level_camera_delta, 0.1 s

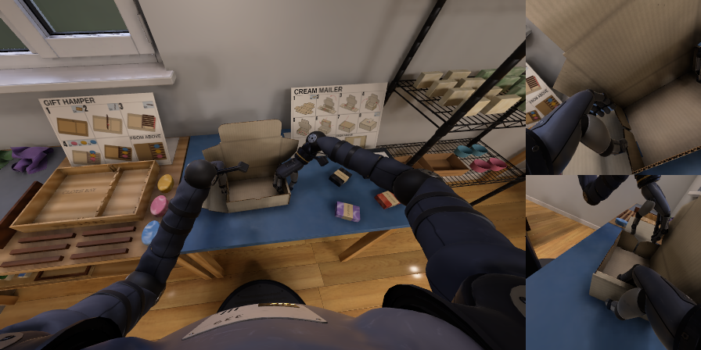R 88 586 378, 0 94 -35, -99 -6 -16, 4, tips 16 38 123, 20 57 124, 4 58 123, -13 59 120, -28 58 109. L -141 525 374, 7 100 3, 20 1 -98, 62, tips 16 -9 124, 22 -86 125, 4 -85 126, -12 -85 121, -27 -87 110. Base. Head -5 52. Camera 610, 0 79 62, 100 0 0

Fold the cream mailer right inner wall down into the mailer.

R499512501491499498496t502519493i500489495m501497499r500499499l499499500 L499517499497500501499t499501500i500501500m500499500r500500500l500500500 B500500500
